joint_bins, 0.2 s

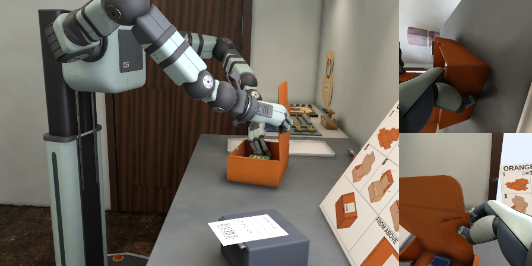R joints 113 30 25 96 -26 11 -6, 599 -74 172, 9 81 -58, 99 -5 9, 0, tips 13 36 102, 17 48 104, 4 49 103, -10 49 103. L joints 84 41 66 94 18 0 -141, 537 96 20, 46 -1 -89, 2 100 0, 3, tips 13 -29 104, 17 -45 104, 5 -45 105, -10 -46 101. Torso joints 725. Base. Camera 736 -1059 390, -33 91 -25, 94 34 1

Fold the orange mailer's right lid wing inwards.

129 128 128 129 128 129 128 0 128 128 128 128 128 128 128 127 127 128 128 128 129 129 128 130 129 129 129 0 128 128 128 128 128 128 128 128 128 128 128 128 128 128 128 128
